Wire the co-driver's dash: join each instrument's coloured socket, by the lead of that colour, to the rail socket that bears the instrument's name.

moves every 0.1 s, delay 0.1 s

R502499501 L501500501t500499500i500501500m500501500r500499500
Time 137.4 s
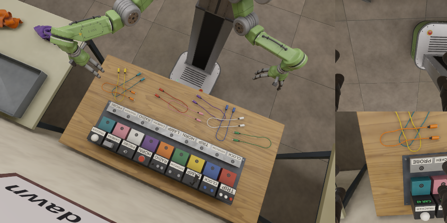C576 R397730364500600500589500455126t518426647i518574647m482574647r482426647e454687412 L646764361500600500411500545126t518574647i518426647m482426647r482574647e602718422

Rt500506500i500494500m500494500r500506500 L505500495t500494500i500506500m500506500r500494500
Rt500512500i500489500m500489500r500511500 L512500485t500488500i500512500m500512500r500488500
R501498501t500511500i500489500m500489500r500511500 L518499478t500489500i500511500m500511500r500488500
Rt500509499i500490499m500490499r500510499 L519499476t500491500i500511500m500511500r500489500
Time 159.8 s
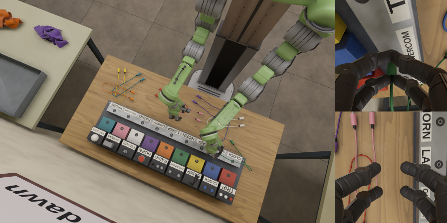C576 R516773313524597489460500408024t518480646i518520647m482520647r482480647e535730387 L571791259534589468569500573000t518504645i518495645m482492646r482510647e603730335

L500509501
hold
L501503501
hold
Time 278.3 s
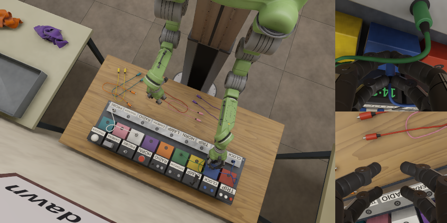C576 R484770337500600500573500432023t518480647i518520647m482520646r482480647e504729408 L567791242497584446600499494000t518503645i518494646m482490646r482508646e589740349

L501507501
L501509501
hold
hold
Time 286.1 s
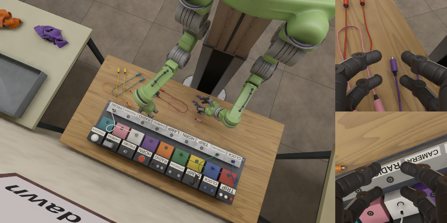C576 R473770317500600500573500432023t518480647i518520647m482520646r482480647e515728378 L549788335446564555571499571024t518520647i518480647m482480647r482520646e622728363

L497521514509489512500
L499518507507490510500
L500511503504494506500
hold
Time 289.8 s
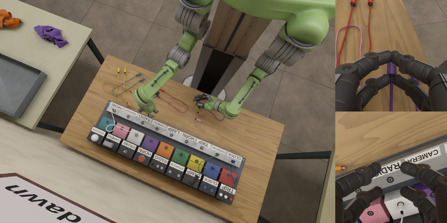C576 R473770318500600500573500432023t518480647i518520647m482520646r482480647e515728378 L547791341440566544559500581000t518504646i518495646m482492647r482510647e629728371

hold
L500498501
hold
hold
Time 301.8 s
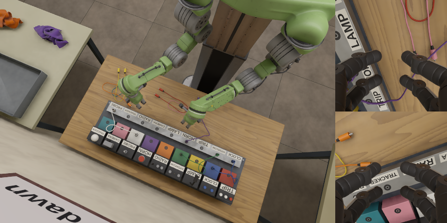C576 R456770330501600500573499432023t518480647i518520647m482520646r482480647e511728380 L533775306495600504568501573024t518520647i518480647m482480647r482520647e601722344

L528502525512510510500
L527502525512510510500e525503517
Re500500500 L527503525513511509500e521508517
L528503524514511509500e517506516
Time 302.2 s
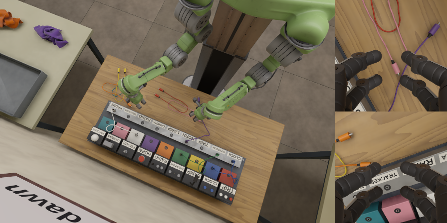C576 R456770330500600500573500432023t518480647i518520647m482520646r482480647e511728380 L544775317481596522578501563024t518520647i518480647m482480647r482520647e614724352

L527503524514511508500e513501515
L527503524514510508500e510497514
L526503523514510507500
L524502520514511507500
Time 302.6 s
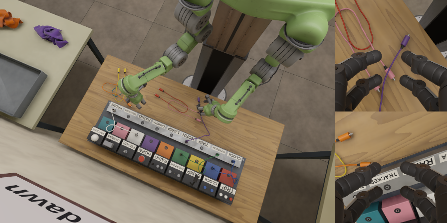C576 R456770330501600500573500432023t518480647i518520647m482520646r482480647e511728380 L554776327475587543586501550024t518520647i518480647m482480647r482520647e620725359

L519502517513510506500e499498502
L515502513511508504500e497500499
L509501507506505502500
hold
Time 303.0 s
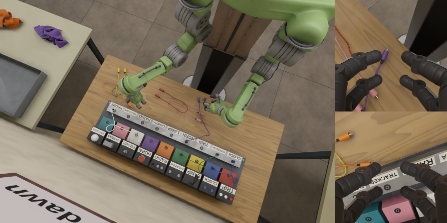C576 R456770330500600500573500432023t518480647i518520647m482520646r482480647e511728380 L562777334474575560592501538024t518520647i518480647m482480647r482520647e621724361

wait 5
R501499500
hold
hold
hold
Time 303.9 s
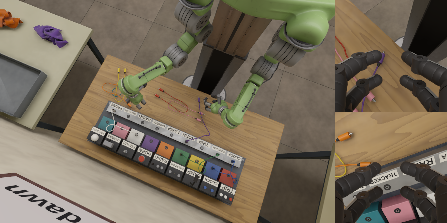C576 R456770330500600500573500432023t518480647i518520647m482520646r482480647e511728380 L563777335475574562593501537024t518520647i518480647m482480647r482520647e620723360

L494508505504504501500
L486517510508507503500
L480525513511510504500
L479528513513511504500
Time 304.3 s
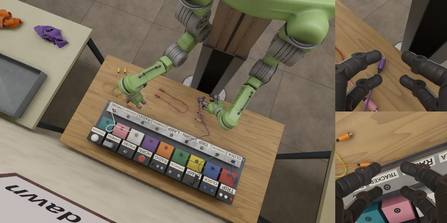C576 R456770330500600500573500432023t518480647i518520647m482520646r482480647e511728380 L560781338478569569595500530024t518520647i518480647m482480647r482520647e618725357

L482529510513512503500
L487528507513512503500
L491524505511510503500
L494518503509508502500
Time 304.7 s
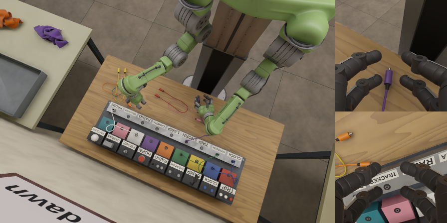C576 R456770330500600500573500432023t518480647i518520647m482520646r482480647e511728380 L553793342489553584599500513024t518520647i518480647m482480647r482520647e608731345

L498510502505505501500
hold
hold
hold
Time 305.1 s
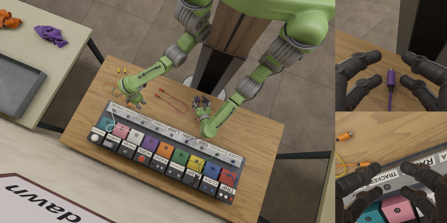C576 R456770330500600500573500432023t518480647i518520647m482520646r482480647e511728380 L552796342493547588600500507024t518520647i518480647m482480647r482520647e602733338

L501507501500500500500t500499500i500502500m500501500r500498500
L502514501t500492498i500511497m500510497r500489497
L502517501t500497500i500502500m500502500r500498500
L501516501t500494498i500508497m500508497r500492497
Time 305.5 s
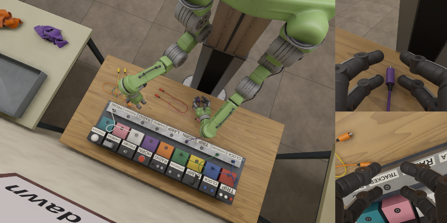C576 R456770330500600500573500432023t518480647i518520647m482520646r482480647e511728380 L552800343494547588600500507015t518516646i518485645m482485645r482515646e602734338

L501513501t500501501i500498501m500498501r500502501
L501510501i500498501r500502501
L501505501499500500500
L502503501r500502501
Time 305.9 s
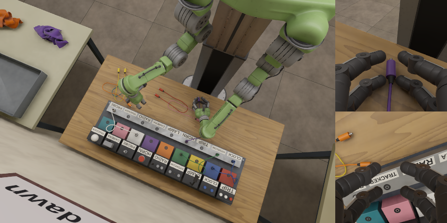C576 R456770330500600500573500432023t518480647i518520647m482520646r482480647e511728380 L552804343493547588600500507015t518516647i518485646m482485646r482515646e601737337

Lt500495500i500504500m500503501r500497501
hold
Lt500495500i500504500
Lt500495500i500504500m500505500r500495500
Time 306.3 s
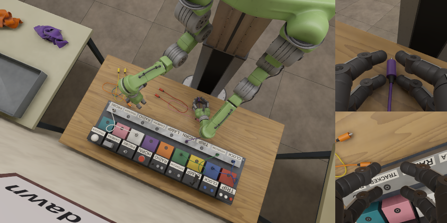C576 R456770330500600500573500432023t518480647i518520647m482520646r482480647e511728380 L552804342493547588600500507008t518512647i518487646m482486647r482515647e601737337

Lt500495500i500504500m500505500r500494500
Lt500495500i500504501m500506500
Lt500496500i500504500m500507499r500493499
Li500505500m500508499r500492499
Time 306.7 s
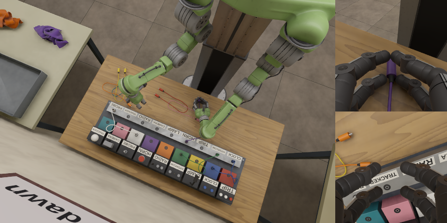C576 R456770330500600500573500432023t518480647i518520647m482520646r482480647e511728380 L552804342493547588600500507000t518506647i518491647m482487648r482515648e601737337

Lm500508499
Lm500507499r500492499
Lr500491499
hold
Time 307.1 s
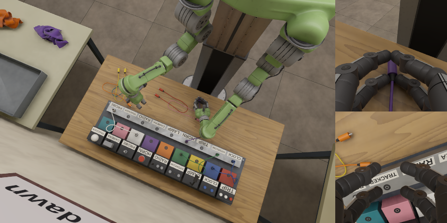C576 R456770330500600500573500432023t518480647i518520647m482520646r482480647e511728380 L552804342493547588600500507000t518506647i518493648m482491648r482514648e601737337

L501500503t500497499i500504498m500505498r500494498
L501493503t500494497i500508496m500508496r500491496
L500484503497500501500
L501478504491500500500t500485492i500521489m500522488r500479489e514493518
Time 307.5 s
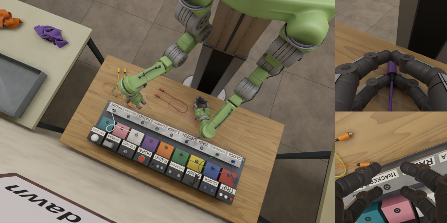C576 R456770330500600500573500432023t518480647i518520647m482520646r482480647e511728380 L552803343494547588600500507000t518505647i518493647m482493648r482511648e601736337

L502477505486500499500t500476486i500533479m500534478r500466479e519495524
Re500500500 L502477506483500499500t500472482i500539472m500539472r500460473e520493525
L501477505483500499500i500539472
L500478504484500499500m500534475r500465476
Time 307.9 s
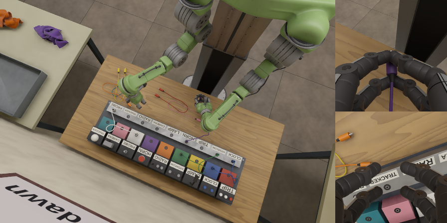C576 R456770330500600500573500432023t518480647i518520647m482520646r482480647e511727380 L552794344494565576600500507000t518503646i518494647m482498645r482506645e609733347

L500483502489500499500
L500491501495500500500t500476484i500536475m500531478r500468479
Lt500482489i500528483m500524485r500475486
Lt500488494i500521490m500516492r500483492
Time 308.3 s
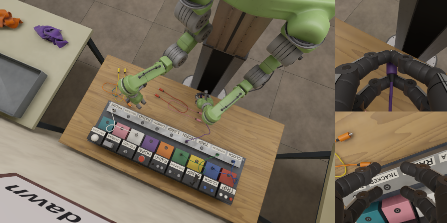C576 R456770330500600500573500432023t518480647i518520647m482520646r482480647e511728380 L552788344495575566600501507000t518503646i518494647m482498645r482507646e614730352

Lt500486493i500523488m500518490r500481490
Lt500483491i500526485m500522487r500477487
Lt500480488i500530481m500526483r500473484
Lt500478486i500533478m500529480r500470481
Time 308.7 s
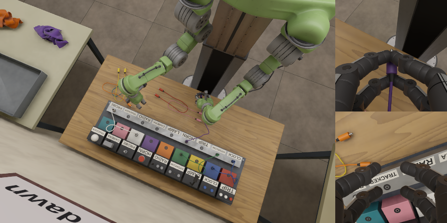C576 R456770330500600500573500432023t518480647i518520647m482520646r482480647e511728380 L552788344495574567600501507000t518504646i518494647m482497646r482507646e614731352

L501504501505500500500t500484490i500526484m500522486r500477486
L500510502511500501500t500500497i500507494m500503496r500494495
L500513502515499501500t500514500i500489499m500486500r500510500
L500514501517499502500t500516500i500484500m500482501r500514501
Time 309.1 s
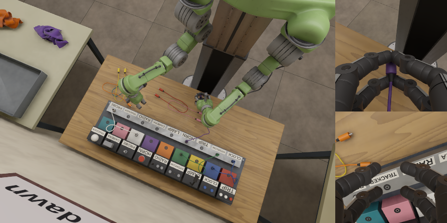C576 R456770330500600500573500432023t518480647i518520647m482520646r482480647e511728380 L552791345494567574600500507000t518506646i518494645m482496645r482508645e612731350

L500514502517499502500t500513501i500486502m500485502
L500514502516499502500r500507501
L501510502510499501500
Lt500499500m500500501
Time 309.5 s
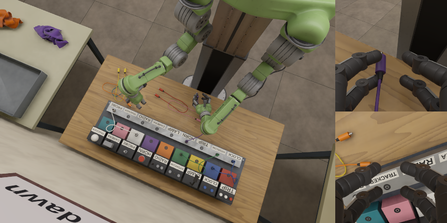C576 R456770330500600500573500432023t518480647i518520647m482520646r482480647e511728380 L552796346492548588600501509025t518521646i518480647m482480646r482520646e605733343

L501500501500500500500
Lm500501500
hold
hold
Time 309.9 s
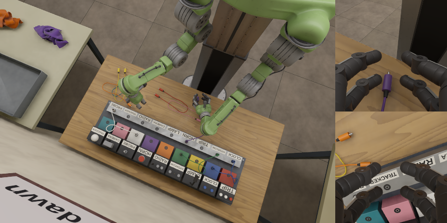C576 R456770330500600500573500432023t518480647i518520647m482520646r482480647e511728380 L552796346492547588600500509024t518520646i518480647m482480647r482520646e604733341

L499505497500501500500i500502500m500502500r500499500
L497511495500503500500t500499500i500504499m500504499r500497499
L496514495499504500500t500490497i500516494m500516494r500484495
L497514497499505500500t500497500i500502500m500501500r500497500
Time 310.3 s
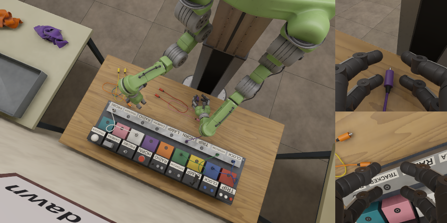C576 R456770330500600500573500432023t518480647i518520647m482520646r482480647e511728380 L551799345494546588600500506020t518519646i518483646m482483646r482518646e602734339

L499512499499504500500t500493497i500511496m500511496r500489496
L501509500499504500500t500503502i500494503m500494503r500505503
hold
L501501501m500492503r500507503
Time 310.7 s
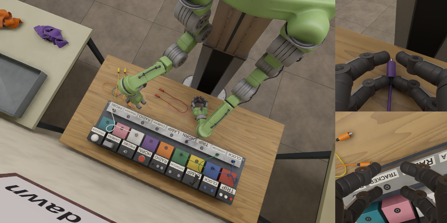C576 R456770330500600500573500432023t518480647i518520647m482520646r482480647e511728380 L550804344500547588600500500010t518514645i518489645m482489645r482512645e598736336

Lm500496501r500503501
hold
Lm500501500
L501500500m500501500
Lt500497500i500503500m500503500r500497500
Lt500495500i500505500m500505500r500495500
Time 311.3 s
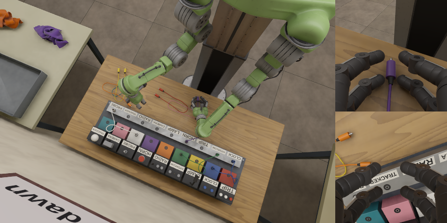C576 R456770330500600500573500432023t518480647i518520647m482520646r482480647e511728380 L550804344500547588600500500017t518516647i518484647m482484647r482516647e598736336

Lt500495500i500505500m500505500r500495500
Lt500495500i500505500m500505500r500495500
Lt500495500i500505500m500506500r500494500
Lt500495500i500505500m500506500r500494500
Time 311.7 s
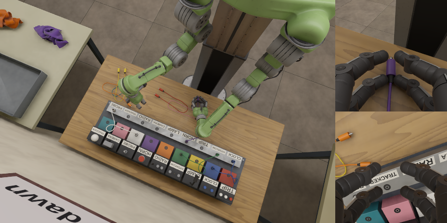C576 R456770330500600500573500432023t518480647i518520647m482520646r482480647e511728380 L550804344500547588600500500005t518510647i518489647m482489647r482511647e598736336

Lt500495500i500505500m500501499r500499499
Lt500498499i500504498m500507497r500493497
Lt500490494i500516491m500519490r500481490
Lt500487493i500519489m500523489r500477489
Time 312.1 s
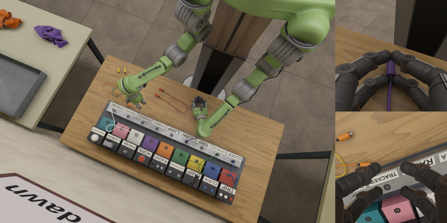C576 R456770330500600500573500432023t518480647i518520647m482520646r482480647e511728380 L550804344500547588600500500000t518506647i518493646m482490647r482510647e598736336

Lt500487493i500519490m500523488r500477488
L501498501t500478487i500531480m500535478r500465478
L501492501t500475484i500535475m500540473r500460473
L501485501499499500500
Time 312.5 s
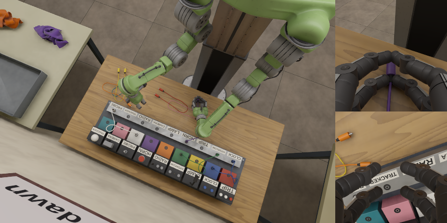C576 R456770330500600500573500432023t518480647i518520647m482520646r482480647e511728380 L550804344500547588600500500000t518505645i518495645m482491647r482509647e598736336

L502480502494499500500
L501478504489500500500
L501477505484500500500e520496524
Re500502499 L501477505483500500500e521495523
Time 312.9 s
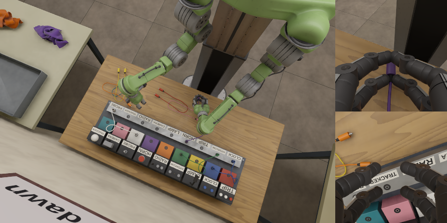C576 R456770330500600500573500432023t518480647i518520647m482520646r482480647e511728380 L550796344499557582600500501000t518504645i518495645m482491647r482509647e603733341

L501477505483500500500
L500479504486500500500
L501487502492500499500
hold
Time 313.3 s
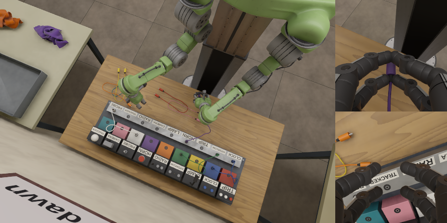C576 R456770330500600500573500432023t518480647i518520647m482520646r482480647e511728380 L550787346498574567600501501000t518504645i518495645m482491647r482509647e611730350

L501500500500500500500
hold
hold
hold
hold
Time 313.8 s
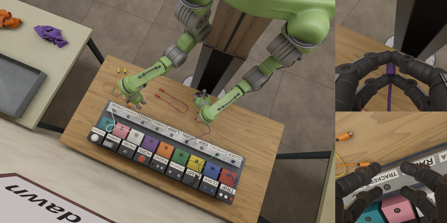C576 R456770330500600500573500432023t518480647i518520647m482520646r482480647e511728380 L550787345499575567600500502000t518504645i518495645m482491647r482509647e612730350

hold
hold
L492493494495503500500
L482487486491506500500
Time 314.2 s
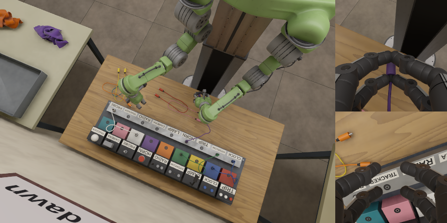C576 R456770330500600500573500432023t518480647i518520647m482520646r482480647e511728380 L550787345499575566600500501000t518504645i518495645m482491647r482509647e612730350

L473481479487508501500
L470479476486509501500
L467476474485509502500
L466475473485509502500
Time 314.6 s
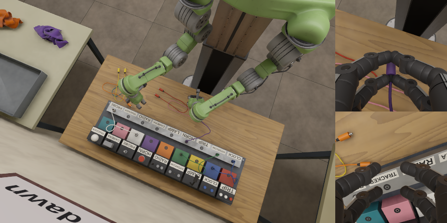C576 R456770330500600500573500432023t518480647i518520647m482520646r482480647e511728380 L539780336505586552599500489000t518504645i518495645m482491647r482509647e603726345

L466475472485509502500
L466476472486509503500
L467476471486509504500
L467477471485509504500
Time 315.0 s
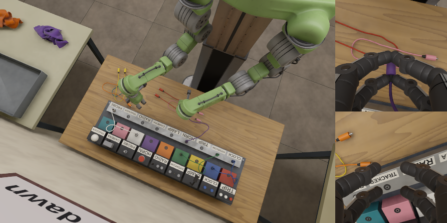C576 R456770330500600500573500432023t518480647i518520647m482520646r482480647e511728380 L525770324508594533597500476000t518504645i518495645m482491647r482509647e589721339

L466479470485509505500
L466482470486510505500
L465485469486510506500
L464490468486509507500
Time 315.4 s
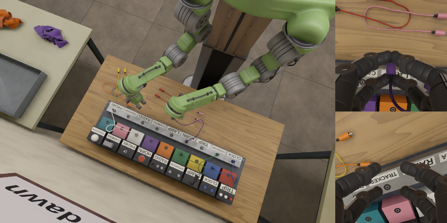C576 R456770330500600500573500432023t518480647i518520647m482520646r482480647e511728380 L510763310505599513593500463000t518504645i518495645m482491647r482509647e576717335

L464495466486509507500
L464499466486509508500
L464503466486509508500
L464508467487509509500
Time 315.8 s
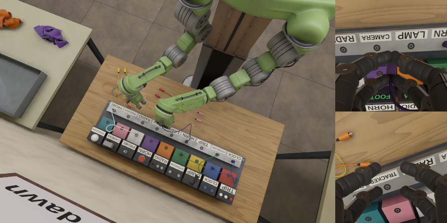C576 R456770330500600500573500432023t518480647i518520647m482520646r482480647e511728380 L494761296497600494588500452000t518504645i518495645m482491647r482509647e565718331

L467515469487510509500
L472524473487510510500
L483531481487510510500
L492535489487509510500
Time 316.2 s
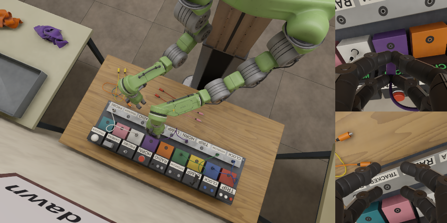C576 R456770330500600500573500432023t518480647i518520647m482520646r482480647e511728380 L480768283484596479580500440000t518504645i518495645m482491647r482509647e560719328

L499535496489508510500
L501530499491507509500
L502522500494504506500
L502515500
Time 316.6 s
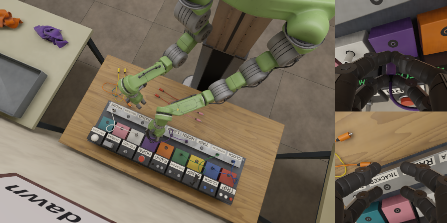C576 R456770330500600500573500432023t518480647i518520647m482520646r482480647e511728380 L478781281470590468573500432000t518504645i518495645m482491647r482509647e566729332

L501508500
hold
hold
hold
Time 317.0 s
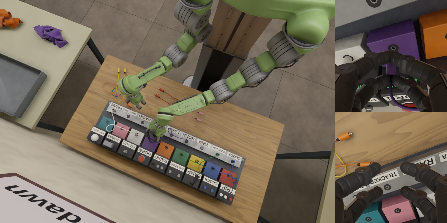C576 R456770330501600500573500432023t518480647i518520647m482520646r482480647e511728380 L478784280469589467573500432000t518504645i518495645m482491647r482509647e568730333

L502499501
hold
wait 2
L501506498502501498500
L501512495504501496500
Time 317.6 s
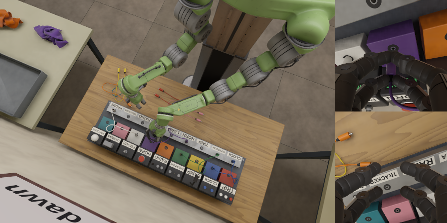C576 R456770330500600500573500432023t518480647i518520647m482520646r482480647e511728380 L478784281469589467573500432000t518504645i518495645m482491647r482509647e568731333

L501513496
L501510499
L501509501
L501507500
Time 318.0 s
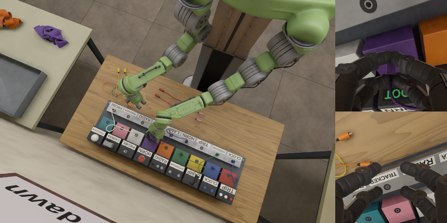C576 R456770330500600500573500432023t518480647i518520647m482520646r482480647e511728380 L478789279472591471573500431000t518504645i518495645m482491647r482509647e566728330

L502506501
hold
L502505501501500499500
hold
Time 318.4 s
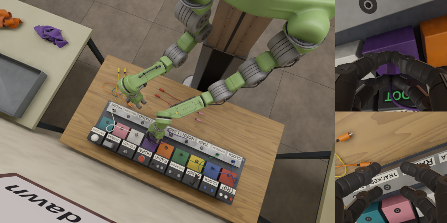C576 R456770330500600500573500432023t518480647i518520647m482520646r482480647e511728380 L478790279471591470573500431000t518504645i518495645m482491647r482509647e565728330

hold
hold
L503507502
L503509501
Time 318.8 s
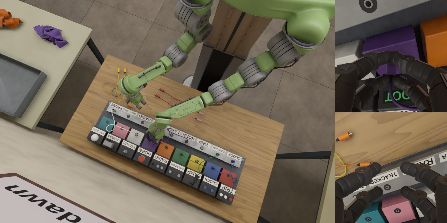C576 R456770330500600500573500432023t518480647i518520647m482520646r482480647e511728380 L477790279472591470573500431000t518504645i518495645m482491647r482509647e565728330

hold
hold
hold
L504509503
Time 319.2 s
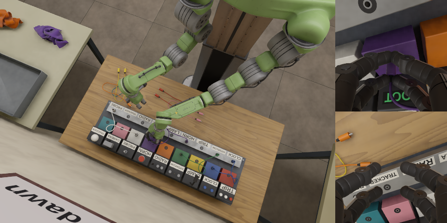C576 R456770330500600500573500432023t518480647i518520647m482520646r482480647e511728380 L477790279471591470573500431000t518504645i518495645m482491647r482509647e565728330

L505511504
L505513504
L505515503
L505517503
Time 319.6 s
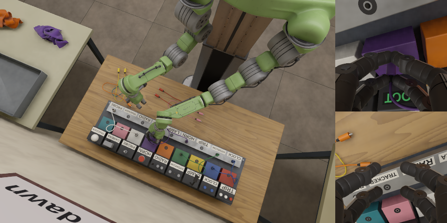C576 R456770330500600500573500432023t518480647i518520647m482520646r482480647e511728380 L478791279471591469573500431000t518504645i518495645m482492647r482509647e566729331

L505518503
L503515502
L503514502
L503510502
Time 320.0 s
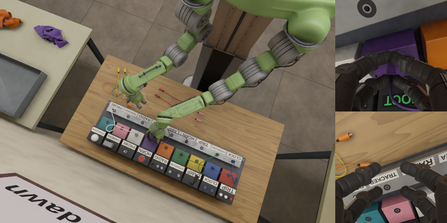C576 R456770331500600500573500432023t518480647i518520647m482520646r482480647e511728380 L478792279470590469573500431000t518504645i518495645m482492647r482509647e566729331

L503505502
L503502502
L503500502
hold
